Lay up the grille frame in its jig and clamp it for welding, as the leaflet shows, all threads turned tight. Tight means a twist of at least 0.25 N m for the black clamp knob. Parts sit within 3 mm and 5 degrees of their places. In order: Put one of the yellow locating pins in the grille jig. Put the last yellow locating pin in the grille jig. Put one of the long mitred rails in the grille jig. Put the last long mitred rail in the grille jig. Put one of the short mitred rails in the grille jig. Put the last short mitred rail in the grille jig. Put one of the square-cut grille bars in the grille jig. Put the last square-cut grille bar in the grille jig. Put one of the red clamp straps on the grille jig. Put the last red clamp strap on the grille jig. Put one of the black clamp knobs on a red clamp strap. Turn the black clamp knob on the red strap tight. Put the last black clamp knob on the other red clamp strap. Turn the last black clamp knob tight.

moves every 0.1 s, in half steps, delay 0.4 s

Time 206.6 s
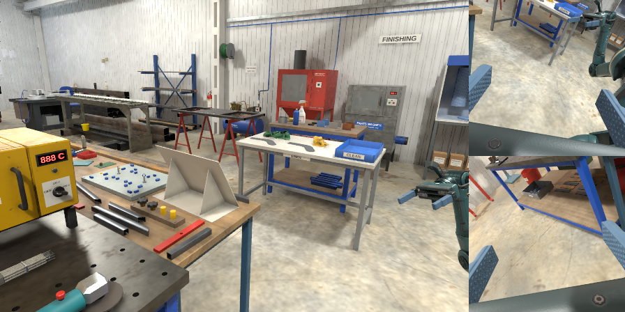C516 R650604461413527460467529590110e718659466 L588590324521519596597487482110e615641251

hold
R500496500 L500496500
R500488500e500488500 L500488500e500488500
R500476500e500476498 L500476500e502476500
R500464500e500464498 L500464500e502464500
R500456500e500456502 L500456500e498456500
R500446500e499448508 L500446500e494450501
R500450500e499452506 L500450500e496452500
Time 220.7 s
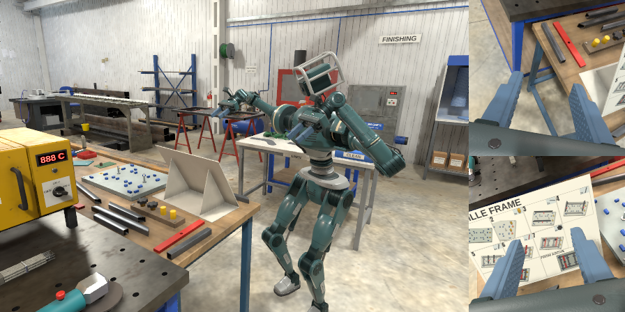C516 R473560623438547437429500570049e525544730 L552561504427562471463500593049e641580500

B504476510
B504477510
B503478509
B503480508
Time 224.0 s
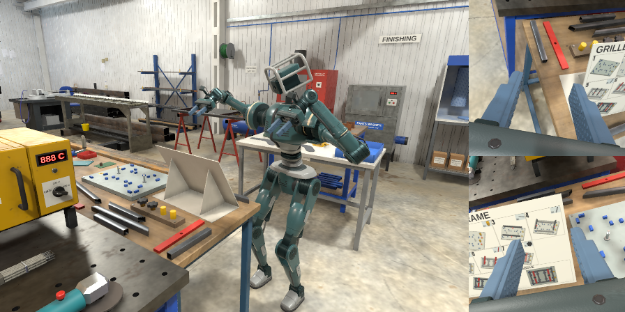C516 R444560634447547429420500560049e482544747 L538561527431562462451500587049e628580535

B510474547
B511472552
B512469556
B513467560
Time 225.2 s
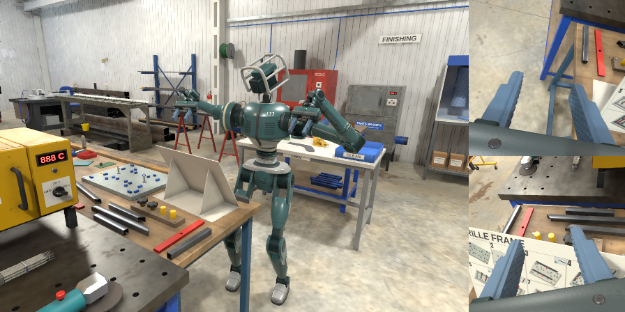C516 R433560589482547413402500520049e419544708 L564561533454562436418500558049e642580578

B514465564
B513466562
B512468558
B511470554
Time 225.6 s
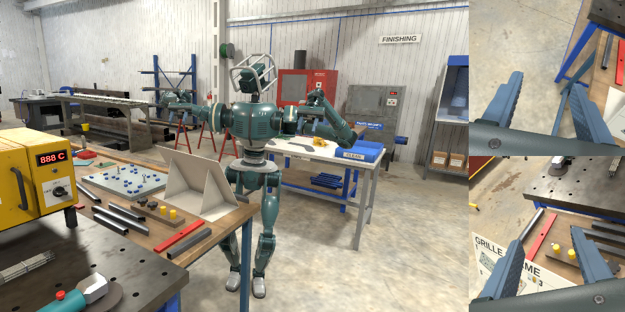C516 R435560567501547412400500499049e397544680 L575561540469562428408500540049e642580600

B511472549
B510475544
B508479539
B506482534
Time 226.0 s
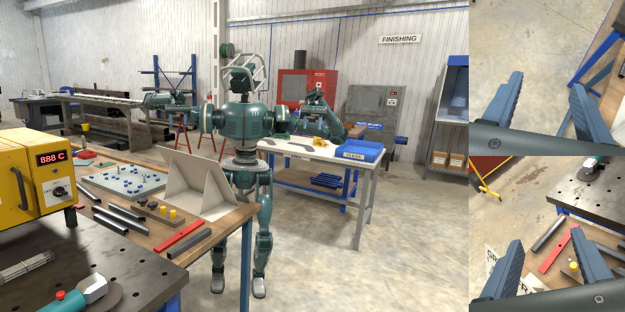C516 R441560546519547414402500478049e380544646 L584561548484562423402500520049e636580623

B505485528
B504488521
B503492514
B501496507
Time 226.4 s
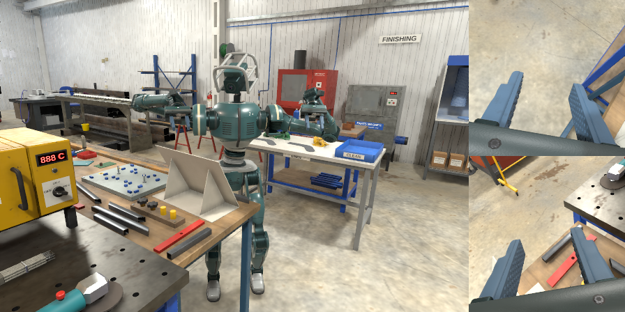C516 R448560534530547417406500466049e374544626 L589561554494562421400500507049e631580635

hold
hold
hold
hold
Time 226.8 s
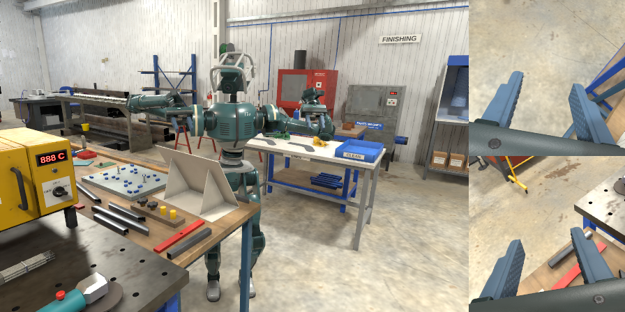C516 R451560529535547419408500461049e372544619 L590561557499562421400500501049e629580639

R490524499502494500500
R476550499504486502500
R462578498506478503500
R456596497508472505500e492684497
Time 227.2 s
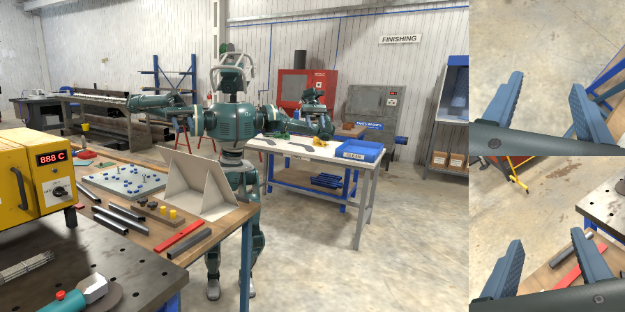C516 R451560529535547419408500460049e372544618 L591561558499562421400500501049e629580639

R456608497510468505500e509680507
R454610499507466507500e520640520
R452610501507468507500
R452610501507470509500
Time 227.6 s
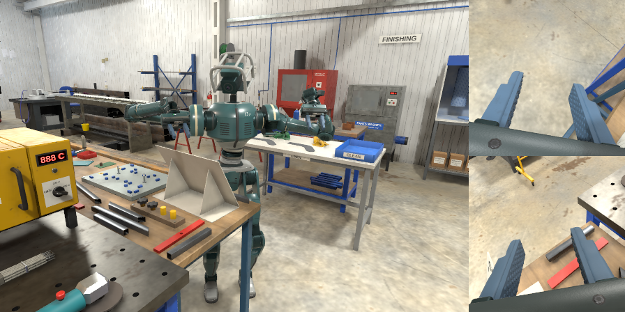C516 R446570529542549424412500452049e368562619 L591561558499562421400500501049e629580639

R456612499505472509500
R460612498503474506500
R464610498503478506500
R472606499503482506500
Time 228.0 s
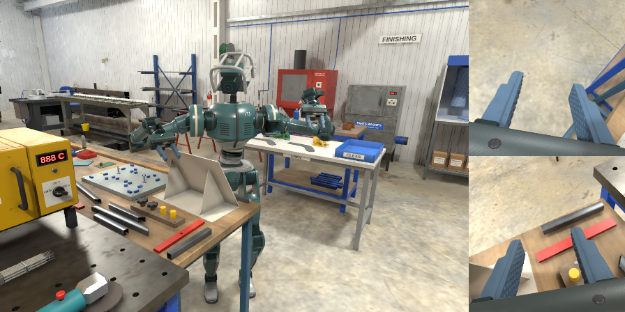C516 R436593529557555439426501432049e372593622 L591561557499562421400500501049e629580639

R484584500502488504500
R492556499
R496528500
hold
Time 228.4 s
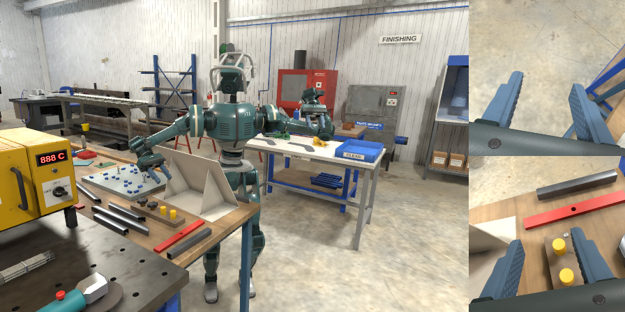C516 R427618529565560453441500419049e375603625 L591561557499562421400500501049e629580639

hold
hold
hold
R507518495502500500500
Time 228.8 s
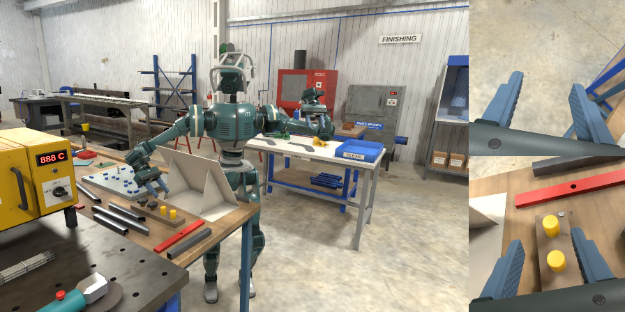C516 R425631529566561457445500416049e377607626 L591561557499562421400500501049e629580639

R511540491502502500500
R509556491
R505564492502502502500
R502554496
R502536498
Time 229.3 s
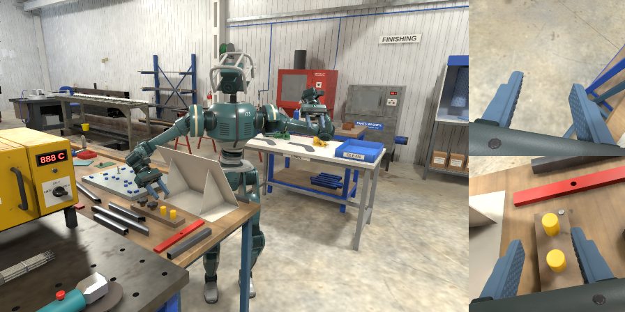C516 R426634528566562457445501416049e377607626 L591561558499562421400500501049e629580639

R500526500
R500520500
hold
R500502500
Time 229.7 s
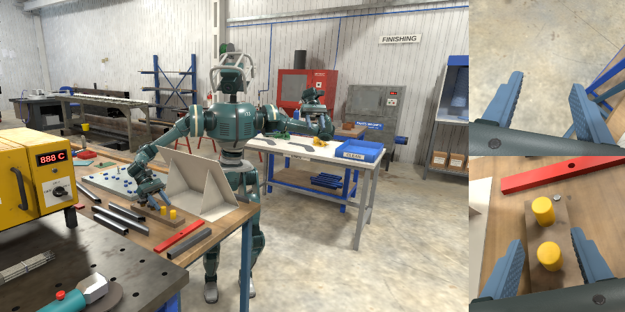C516 R427646527565563457444501417049e380612625 L591561557499562421400500501049e629580639

hold
hold
R500500500500500500460
R500500500500500500460
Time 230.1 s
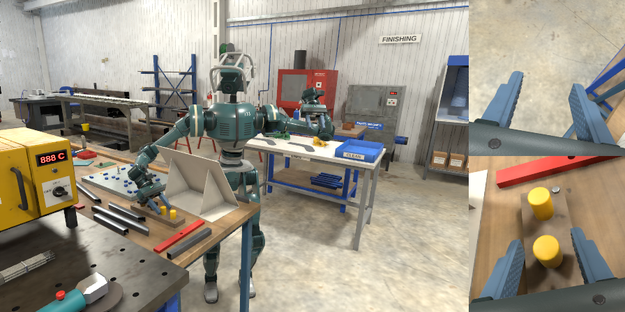C516 R427649527565563457444501417049e381613625 L591561557499562421400500501049e629580639

R500500500500500500460
R500500500500500500461
hold
hold
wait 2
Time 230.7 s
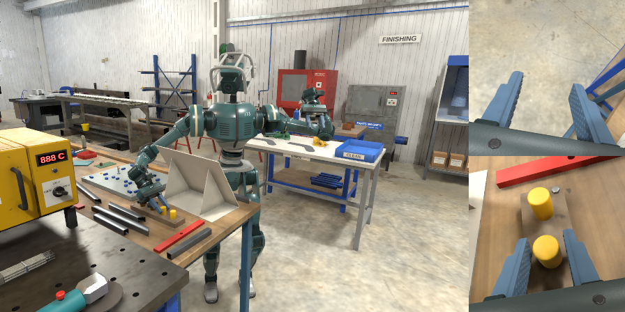C516 R427649527565563457444501417030e381613625 L591561557499562421400500501049e629580639

R500470500
R500438502
R500404500498500500500
R500388500496500498500e481464492
R500402500
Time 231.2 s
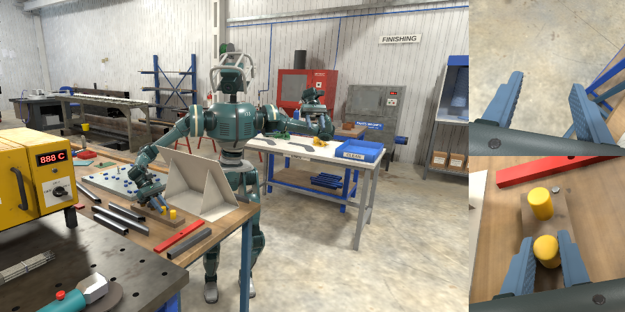C516 R427649528565563457444501417024e381613625 L591561557499562421400500501049e629580639

R500434500
R500466498
hold
R500498500
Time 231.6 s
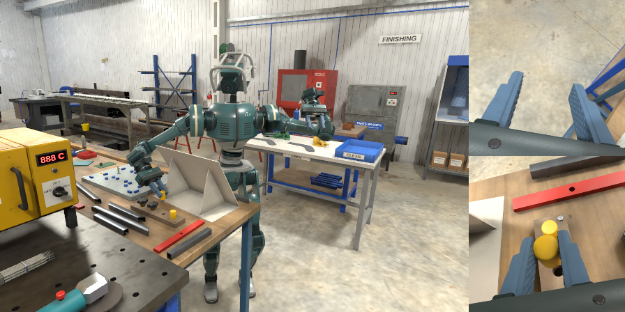C516 R427628527565562456444500417024e377606624 L591561557499562421400500501049e629580639

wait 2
B498496495
B494490486
B489482475
B485476467
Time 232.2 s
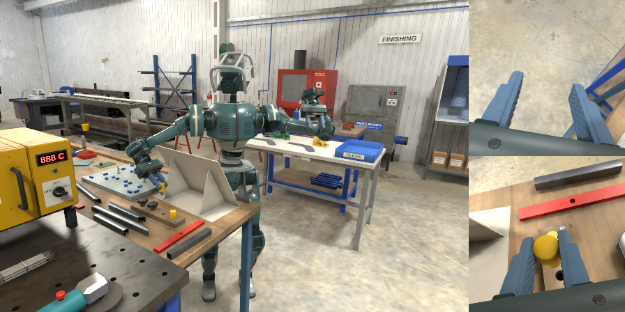C516 R427622527566561456444500417024e376603623 L591561557499562421400500501049e629580639

B482471461
B480468458
B480468457
B481470458
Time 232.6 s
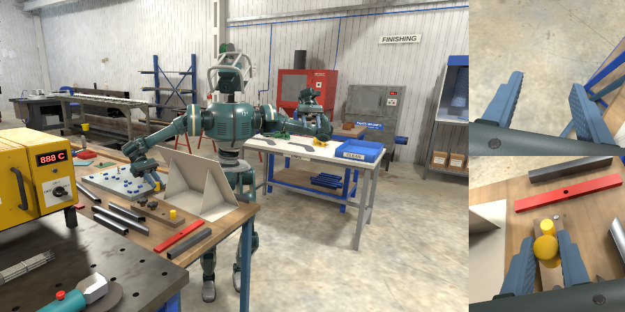C516 R418622531564562453441500419024e370603629 L583561555496562421400499505049e624580635

B483473462
B486477469
B490484478
B494491488
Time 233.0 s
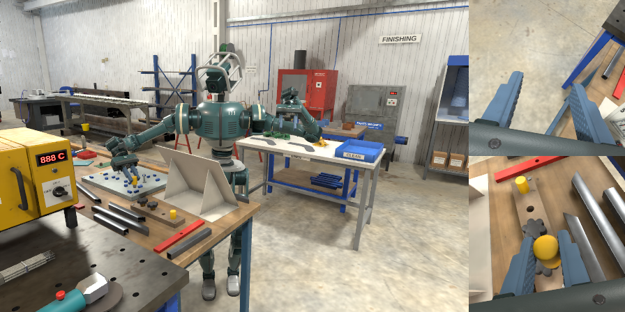C516 R387622548558561446431500427023e352603651 L554561552486562423402500517049e605580626

hold
hold
hold
hold
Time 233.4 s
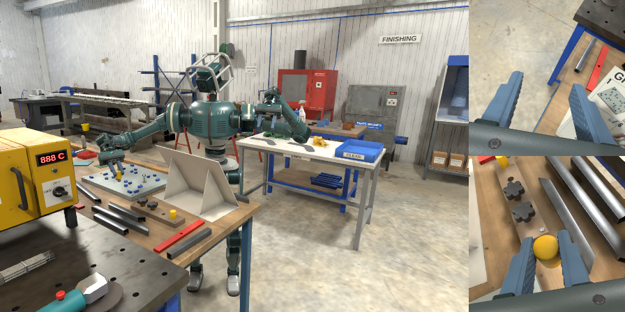C516 R365622564552561440425500434023e341603669 L531561551479562424404500527049e590580620

hold
hold
hold
R489500523500508500500
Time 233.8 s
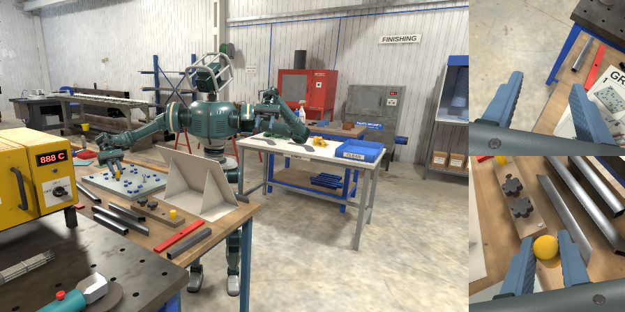C516 R365622565552561440424500435023e340603671 L531561551478562424404500527049e589580620

R478500550500518500500
R467500577500526500500
R458500594500534500500
R452502605500538498500
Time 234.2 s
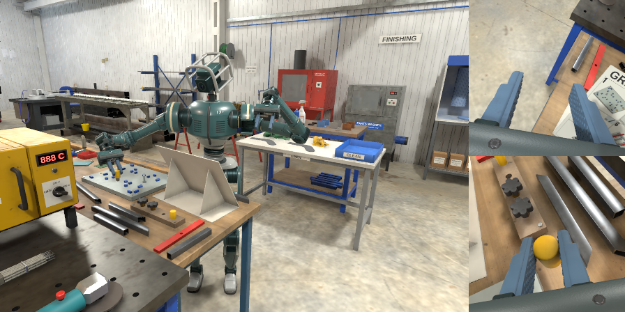C516 R364622565551561440424500435024e340603671 L531561551478562424404500527049e589580620

R450502609500538498500
R450502611500538500500
R450502611502538500500
R452502609502538498500
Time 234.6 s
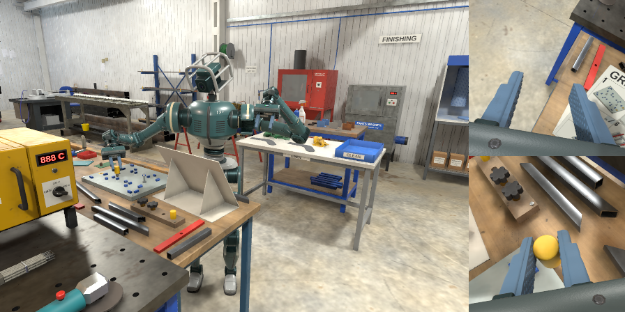C516 R356621583537561430412500453024e346608688 L530561551478562424404500527049e589580620

R452502611500538500500
R450502611500540500500
R450502611500540498500
R450502611500538498500
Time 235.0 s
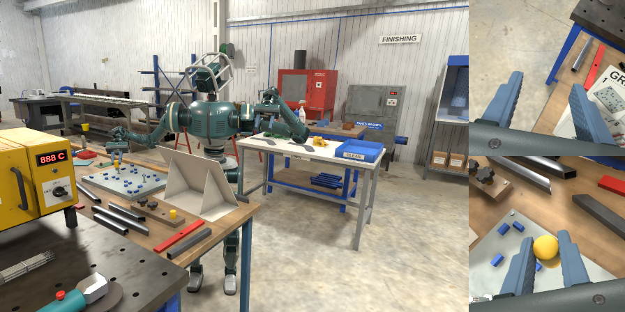C516 R345621607516561423402500480023e364615710 L530561551478562424404500527049e589580620

R451502613500538500500e583520513
R451506613500538500500e576524500
R451512613500538498500e566512503
R452522611500538498500e560502507
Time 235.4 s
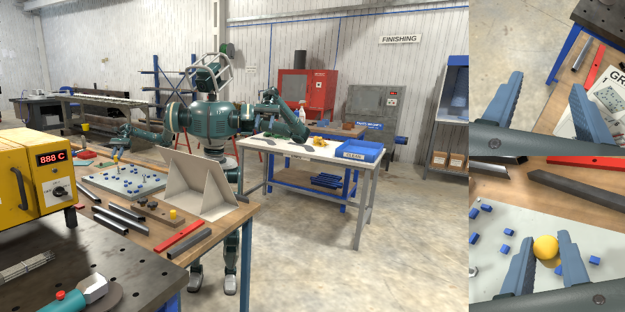C516 R335621631493561421400500509023e384616723 L530561551478562424404500527049e589580620

R454538606500536500500
R462560588500530500500
R471576565500524500500
R484572536500514500500
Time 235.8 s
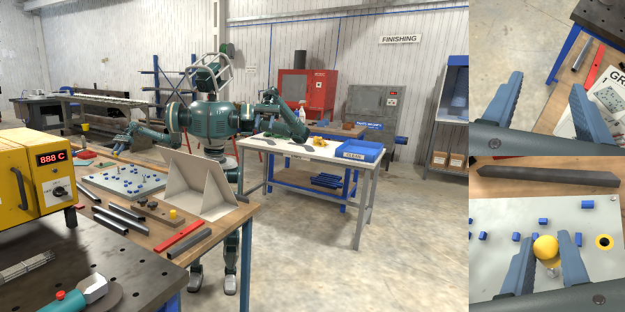C516 R324623655471562427407500537023e400619726 L530561551478562424404500527049e589580620

R494554513
R500528502
hold
hold
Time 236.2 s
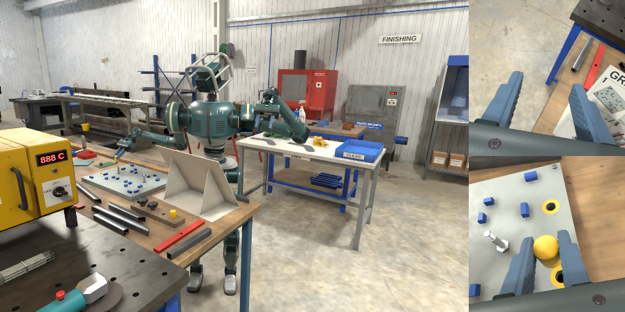C516 R316636673457561434417500555023e411621724 L530561551478562424404500527049e589580620

R500498500
hold
R504498504
R507498507502500500500
R509500507
R508502505502500498500
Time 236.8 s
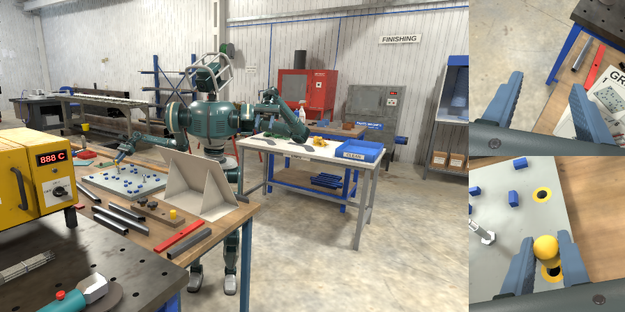C516 R316641674456562435417500556023e413623722 L530561551478562424404500527049e589580620

R504506502
R500510500
R500510500
R500510500
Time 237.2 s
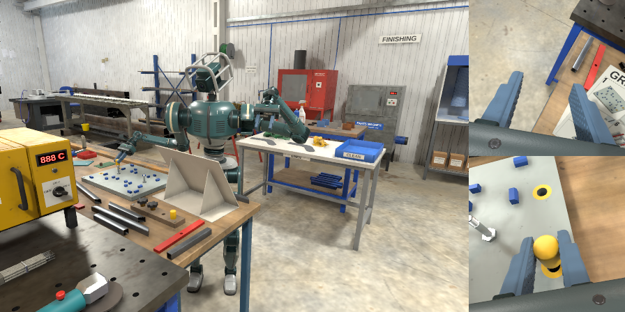C516 R317641675456562435417499556023e414622723 L530561551478562424404500527049e589580620

R500510500
R500512500
R500510500
R500510500
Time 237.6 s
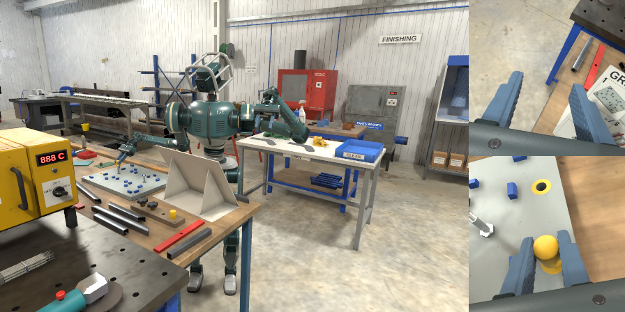C516 R318643675457563435417500556023e414623722 L530561551478562424404500527049e589580620

R500510500
R500510500
hold
hold
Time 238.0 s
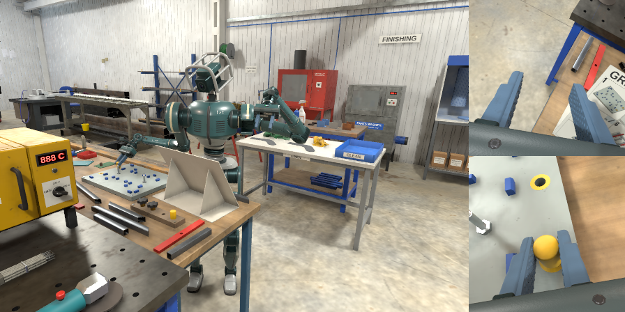C516 R318646675457563435417500556023e415623722 L530561551478562424404500527049e589580620

hold
R500502500500500500513
hold
R500502500
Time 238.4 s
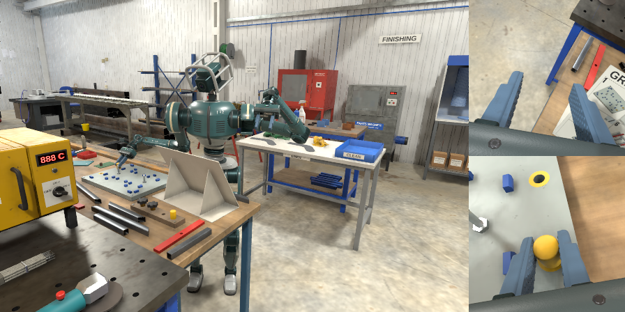C516 R318647675457563435417500556024e415624721 L531561551478562424404500527049e589580620

hold
hold
hold
R500472500
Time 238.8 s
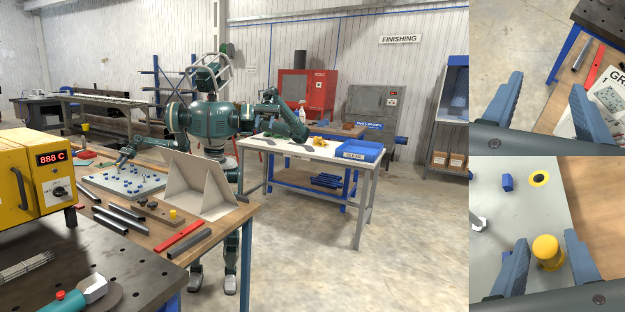C516 R318647675456563435417500556037e415624721 L530561551478562424404500527049e589580620

R502442498e490488515
R506414487500496500500e479480522
R512402467500490500500
R523414436500482500500
R534436407500474500500
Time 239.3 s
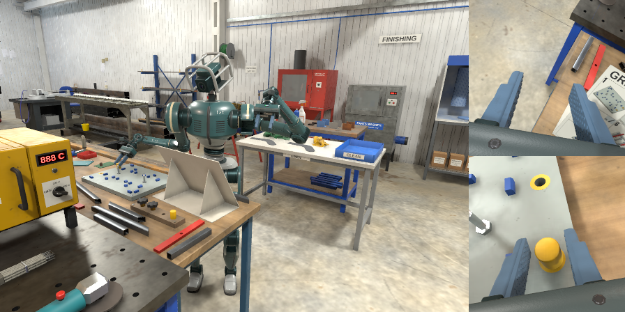C516 R318644675456563435417500556037e415623722 L530561551478562424404500527049e589580620

R540460390500468500500
R543478384500466500503
R545490382498464502500
R547496382498464502500
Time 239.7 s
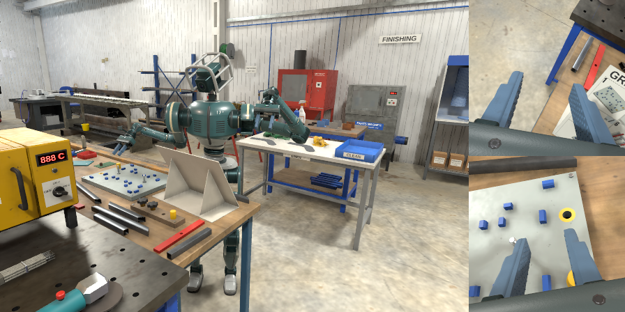C516 R322625665463563432412500547037e409618727 L530561551478562424404500527049e589580620

R549498385500466500500
R553498387500466500500
R556500389498466500500
R560502392498468500503
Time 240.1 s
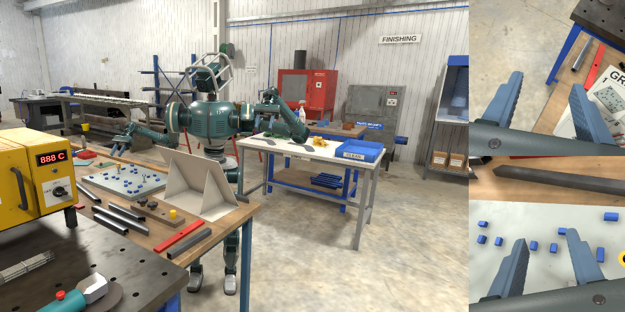C516 R331621639482563424403499523040e395618725 L530561551478562424404500527049e589580620

R566504395500468500500
R570504397500470500500
R573504399498470500500e436502425
R577506402498470500500
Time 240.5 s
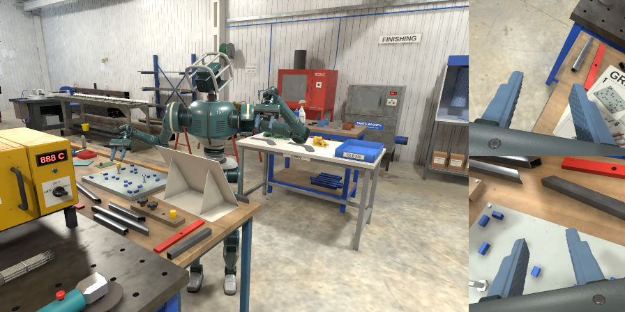C516 R343621615502562422400500498040e379620717 L530561551478562424404500527049e589580620

R579506404500472500500
R582506408500474500500
R586506411498474500503
R590508413498474500500e469492400
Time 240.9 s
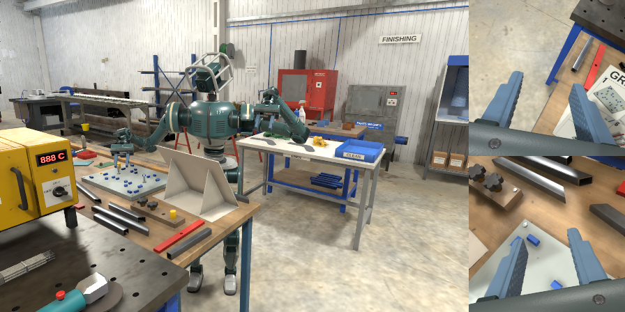C516 R359623592520562424403500475043e363620703 L530561551478562424404500527049e589580620

R592508417498476498500e485500394
R592508417500478498500e502510390
R594510418500476500500e521518386
R594510418498476500500e538524388
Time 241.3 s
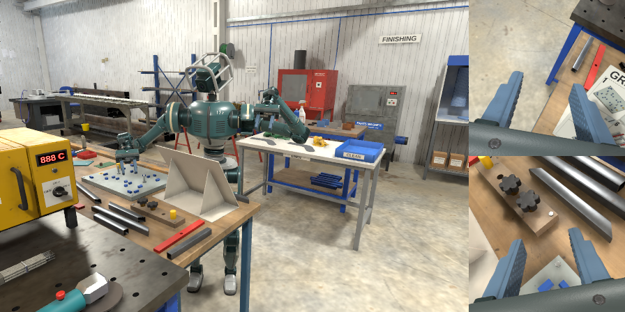C516 R377624573534563430410500456046e351617683 L530561551478562424404500527049e589580620

R596508418498476498500e550522389
R596508418498476498500e558516390
R596508418498476500500e566508395
R596508418498476500503e572500397
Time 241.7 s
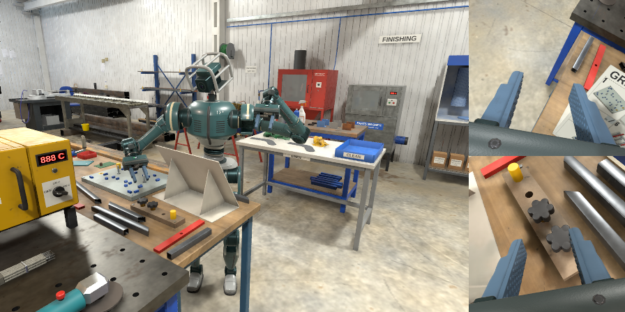C516 R397627555546563437419500441046e351618660 L530561551478562424404500527049e589580620

R595508420500476500500
R591508425500478500500
R571504441498482498500
R549502459498488498500
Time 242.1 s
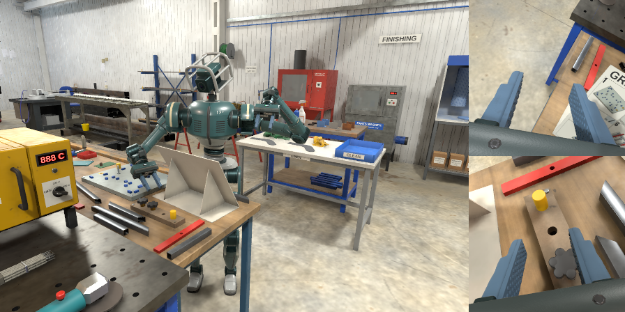C516 R417629538557562446431500427046e363621637 L530561551478562424404500527049e589580620

R526500479
hold
hold
hold
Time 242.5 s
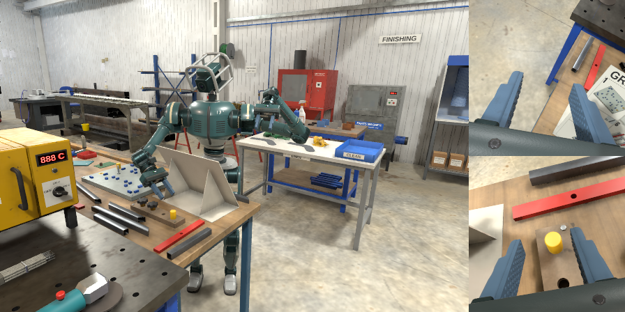C516 R433631524564562455443500418049e376618618 L531561551478562424404500527049e589580620

R511516491500498500500
R522536484502498498500
R524556485
R515566488
R509558493
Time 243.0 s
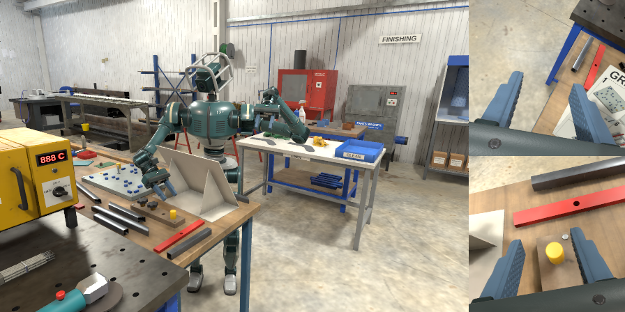C516 R435631522565562456443500417049e379617616 L530561551478562424404500527049e589580620

R504540496
R500528500
R498522500
R498512500
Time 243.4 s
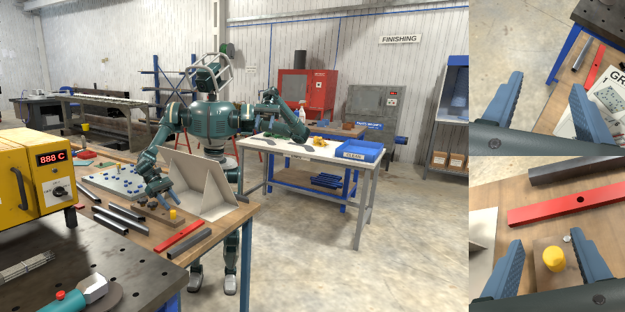C516 R440642519566562457444501417049e384618614 L531561551478562424404500527049e589580620

R500504500
hold
hold
R500500500500500500460
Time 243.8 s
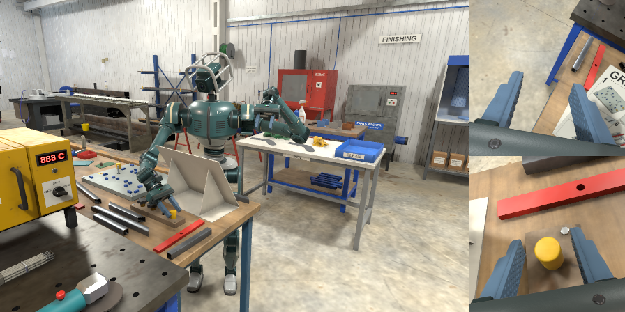C516 R440649519566562457444501417049e386620615 L530561551478562424404500527049e589580620

R500500500500500500460
R500500500500500500460
R500500500500500500462
hold
hold
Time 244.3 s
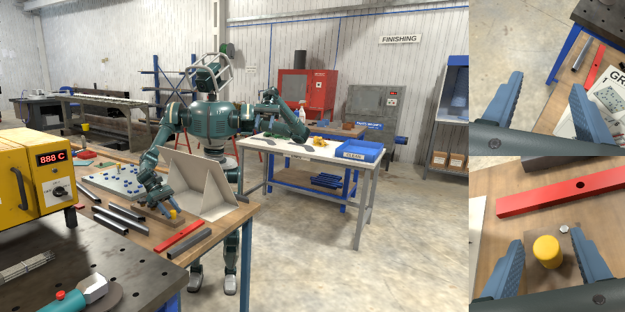C516 R440650519566562457444501417047e386620615 L530561551478562424404500527049e589580620

hold
hold
R500472500e500496498
R498440502e493490493
